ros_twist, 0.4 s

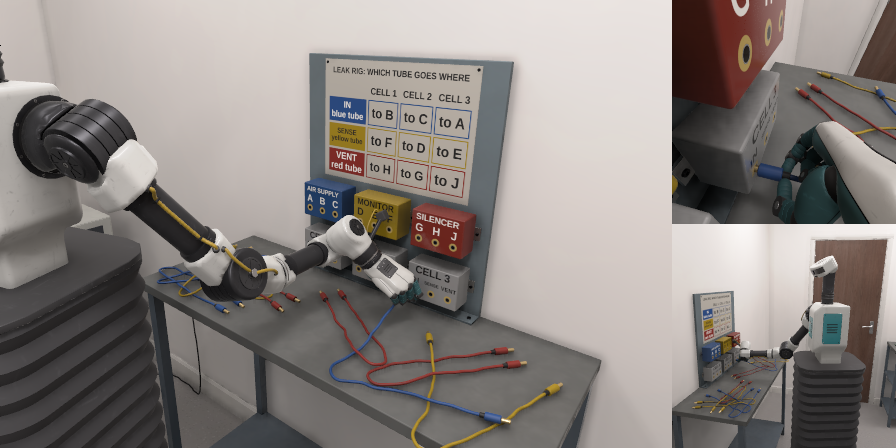R 514 -559 47, 46 -17 -87, -38 -93 -2, 0, tips 15 36 106, 19 56 108, 7 45 63, -10 43 56, -22 41 51. Base. Camera -531 -796 636, 87 35 -36, 38 -92 1

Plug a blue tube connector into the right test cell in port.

twist: {linear: {x: 0.003, y: -0.003, z: -0.002}, angular: {x: 0.00, y: 0.00, z: 0.00}}
gripper: {position: 0.000}
thumb: {thumb_x: 0.000, thumb_y: 0.000, thumb_z: 0.000}
index: {index_x: 0.000, index_y: 0.000, index_z: 0.000}
middle: {middle_x: 0.000, middle_y: 0.000, middle_z: 0.000}
ring: {ring_x: 0.000, ring_y: 0.000, ring_z: 0.000}
little: {little_x: 0.000, little_y: 0.000, little_z: 0.000}
cmd_vel: {linear: {x: 0.000, y: 0.000}, angular: {z: 0.000}}
